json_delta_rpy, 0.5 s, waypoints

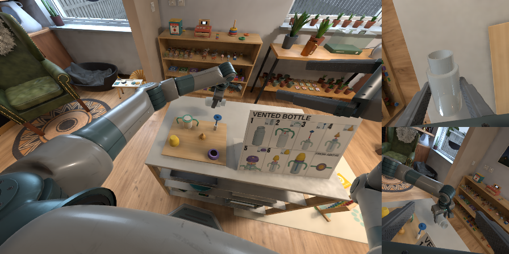R 511 -182 434, 62 71 -32, 78 -56 27, 128. L 779 35 95, 35 12 -93, -94 0 -35, 59. Base. Camera 130 17 622, 61 16 -78, 25 -97 0

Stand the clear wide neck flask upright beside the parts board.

{"right": {"position": {"x": -0.1, "y": 0.1, "z": 0.0}, "rotation": {"roll": 0.0, "pitch": -0.1, "yaw": -0.1}}, "left": {"position": {"x": -21.3, "y": 85.5, "z": 16.9}, "rotation": {"roll": -36.1, "pitch": -5.5, "yaw": 8.4}, "grip": 0.38}, "base": {"forward": 0.1, "left": 0.0, "turn_left": 0.0}}
